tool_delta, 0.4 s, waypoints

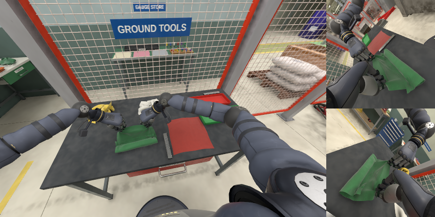R -93 542 396, -5 99 14, -97 -1 -26, 0, tips 15 41 125, 21 51 126, 4 51 126, -13 47 122, -28 49 109. L -249 533 360, 0 99 15, -99 2 -12, 0, tips 14 -40 124, 22 -49 125, 8 -51 126, -13 -47 121, -28 -49 109. Base. Head -15 45. Camera 1479, 0 71 71, 100 0 0

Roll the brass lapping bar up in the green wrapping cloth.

R538503479500500500500t505537480i498478490m501490494r500500500l500500500 L542498477500490499500t505464481i496521489m497512493r500500500l500500500 B500500499 E500500
